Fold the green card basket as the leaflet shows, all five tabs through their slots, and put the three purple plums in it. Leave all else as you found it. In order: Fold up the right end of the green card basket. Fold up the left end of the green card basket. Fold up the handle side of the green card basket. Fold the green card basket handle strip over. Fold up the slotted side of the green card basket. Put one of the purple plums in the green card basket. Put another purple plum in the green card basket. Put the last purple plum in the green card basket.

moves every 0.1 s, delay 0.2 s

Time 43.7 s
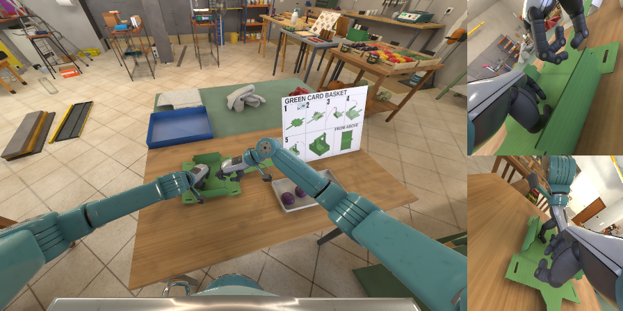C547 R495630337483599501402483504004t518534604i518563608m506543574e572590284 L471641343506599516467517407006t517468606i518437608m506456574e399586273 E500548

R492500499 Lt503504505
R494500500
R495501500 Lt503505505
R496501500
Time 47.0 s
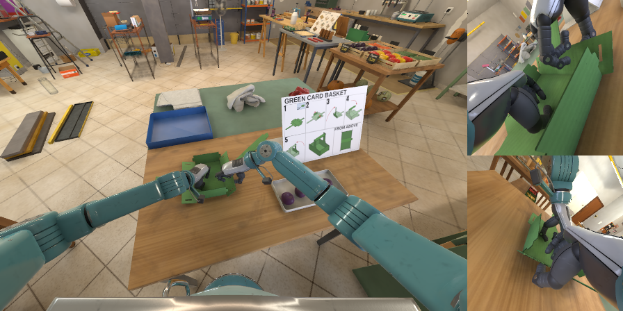C547 R495633337482598501402482506015t517525607i517568608m506543574e572591283 L470641343505599516467517407007t518469606i518437608m506456574e399586273 E500548

R489496499 Lt503504502
R492498500t500502498
R494499500 Lt503503502
R495499499
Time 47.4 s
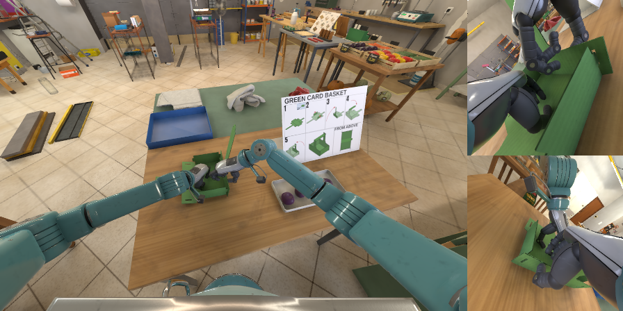C547 R490630336482598501402482506015t517525607i517568608m506543574e570590285 L470641343505599516467517407007t518469605i518437608m506456574e399586273 E500548

R494499499500500500500
R494500499
Lt503502502
Rt501503498
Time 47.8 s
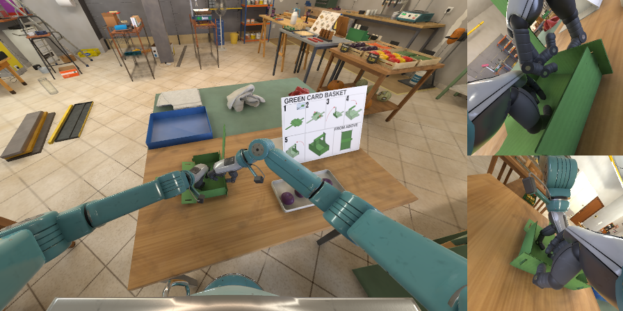C547 R489629336482598501402482506015t517525607i517568608m506543574e569590285 L470641343505599516467517407008t517469605i518437608m506456574e399586273 E500548

hold
Lt503502502
Rt501504499
R499497500500499502500t500497499i499506500 Lt503501502
R502490499500496506500t500494499i499510500
R506486499500495508500t499492499 Lt503501501
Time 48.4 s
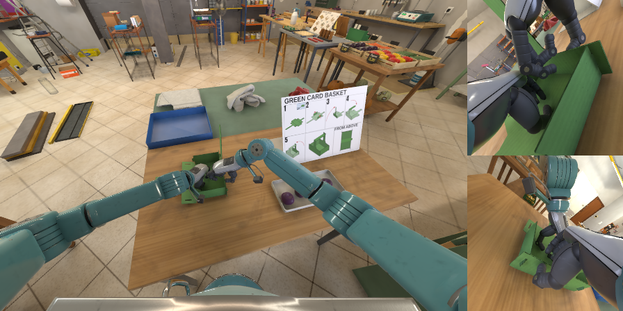C547 R488629336483598501402483506015t517525606i517568608m506543574e569590285 L470641343505599516467517407007t517469605i518437608m506456574e399586273 E500548

R510485500500494509500t499493501
R516484503500494508500t500496501
R525483506499495505500
R533483509499495503500 Lt502502502
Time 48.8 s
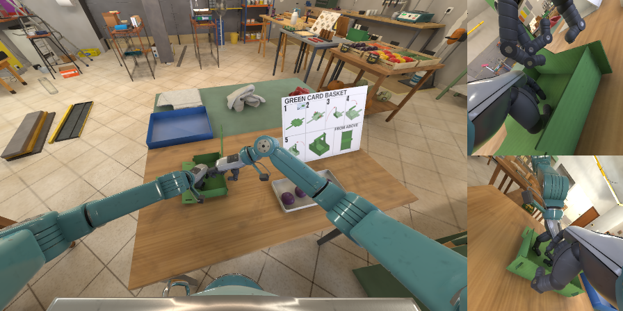C547 R490624335473596500404473499028t516518606i516577608m506543574e572590284 L470641343505599516467517407006t518468605i518437608m506456574e399586273 E500548

R536483510499495503500
R528480516500496502500
R513474526
R501470533
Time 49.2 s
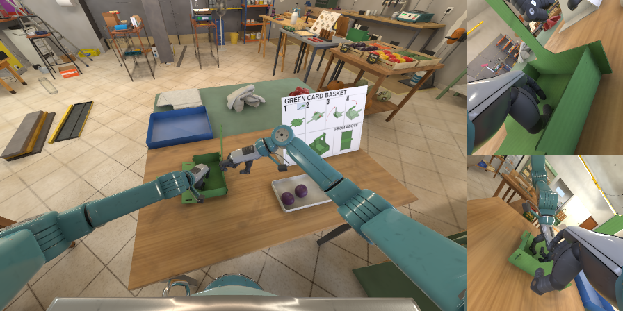C547 R502616338467594498406466492029t516516607i516578608m506543575e578587285 L470641343505599516467516407006t518468605i518437608m506456574e399586273 E500548

R497469535
R490473526
R478481510
R469491498
